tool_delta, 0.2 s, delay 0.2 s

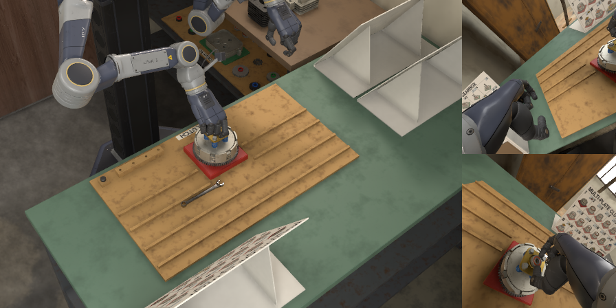R -5 1191 1087, 3 100 1, 61 -1 -80, 10, tips 18 29 107, 18 63 108, 6 45 64, -10 42 57, -22 41 52. L 179 1101 1333, 0 100 0, -62 0 79, 24, tips 16 -20 106, 16 -74 108, 6 -44 74, -10 -40 66, -22 -39 59. Base. Camera 1303, 3 76 65, 100 -3 0

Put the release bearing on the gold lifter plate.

R500499505500500500490t500502498i500495498m500500500r500500501l500500500 L500500500500500500501t500500500i500500500m500500500r500500500l500500500 B500500500
